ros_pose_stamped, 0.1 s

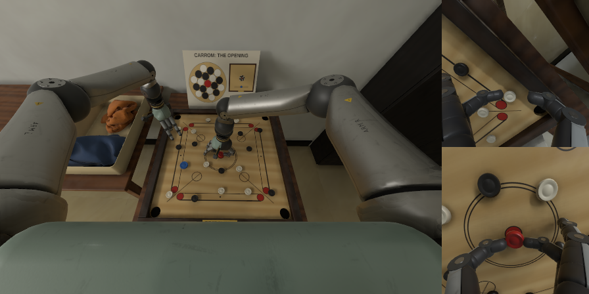R 509 2 15, 2 7 -100, 27 96 7, 24, tips 0 -22 129, 23 78 145, 0 19 130, -23 78 145. L 661 295 59, 0 1 -100, 77 63 1, 37, tips 0 28 129, 23 -103 129, 0 -26 131, -23 -103 129. Base. Head 0 57. Camera 126 1 677, 54 0 -84, 0 -100 0
right_pose: {position: {x: 0.5089, y: 0.0023, z: 0.0153}, orientation: {x: 0.137, y: 0.990, z: 0.035, w: 0.003}}
right_gripper: {position: 0.0240}
right_thumb: {thumb_x: 0.0000, thumb_y: -0.0225, thumb_z: 0.1290}
right_index: {index_x: 0.0230, index_y: 0.0777, index_z: 0.1450}
right_middle: {middle_x: 0.0000, middle_y: 0.0192, middle_z: 0.1298}
right_ring: {ring_x: -0.0230, ring_y: 0.0782, ring_z: 0.1451}
left_pose: {position: {x: 0.6606, y: 0.2946, z: 0.0587}, orientation: {x: -0.429, y: -0.903, z: -0.005, w: 0.000}}
left_gripper: {position: 0.0366}
left_thumb: {thumb_x: 0.0000, thumb_y: 0.0280, thumb_z: 0.1291}
left_index: {index_x: 0.0230, index_y: -0.1025, index_z: 0.1293}
left_middle: {middle_x: 0.0000, middle_y: -0.0263, middle_z: 0.1307}
left_ring: {ring_x: -0.0230, ring_y: -0.1026, ring_z: 0.1293}
base: {forward: 0.0000, left: 0.0000, turn_left: 0.000}
head: {pan: 0.000, tilt: 0.995}

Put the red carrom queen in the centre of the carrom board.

right_pose: {position: {x: 0.5077, y: 0.0023, z: 0.0071}, orientation: {x: 0.137, y: 0.990, z: 0.035, w: 0.003}}
right_gripper: {position: 0.0092}
right_thumb: {thumb_x: 0.0000, thumb_y: -0.0190, thumb_z: 0.1275}
right_index: {index_x: 0.0230, index_y: 0.0774, index_z: 0.1451}
right_middle: {middle_x: 0.0000, middle_y: 0.0152, middle_z: 0.1293}
right_ring: {ring_x: -0.0230, ring_y: 0.0779, ring_z: 0.1452}
left_pose: {position: {x: 0.6641, y: 0.2866, z: 0.0549}, orientation: {x: -0.429, y: -0.903, z: -0.005, w: 0.000}}
left_gripper: {position: 0.0370}
left_thumb: {thumb_x: 0.0000, thumb_y: 0.0279, thumb_z: 0.1292}
left_index: {index_x: 0.0230, index_y: -0.1029, index_z: 0.1292}
left_middle: {middle_x: 0.0000, middle_y: -0.0262, middle_z: 0.1307}
left_ring: {ring_x: -0.0230, ring_y: -0.1029, ring_z: 0.1292}
base: {forward: 0.0000, left: 0.0001, turn_left: 0.000}
